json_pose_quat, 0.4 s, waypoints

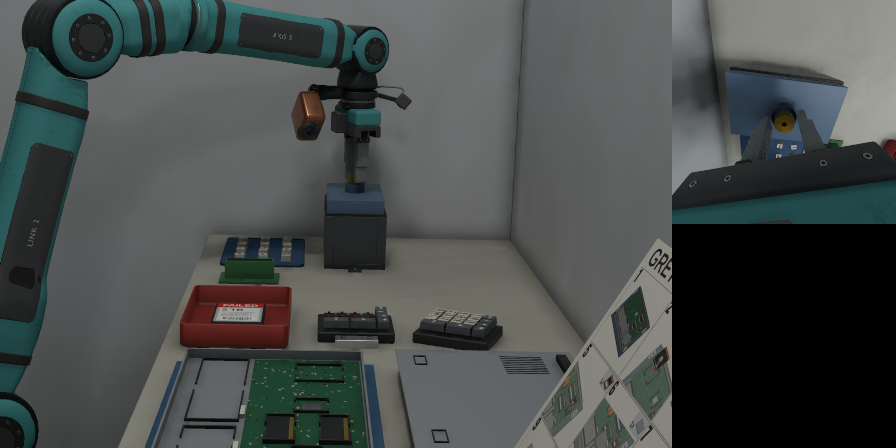R 702 319 156, 0 0 -100, 15 -99 0, 36. Camera 227 -1626 501, 22 95 -21, 98 -22 2
{"arm": {"position": [0.702, 0.319, 0.156], "rotation": [0.001, -0.997, -0.074, 0.001], "gripper": 0.036}}

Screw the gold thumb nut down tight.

{"arm": {"rotation": [-0.002, -0.991, -0.135, -0.002], "gripper": 0.000}}
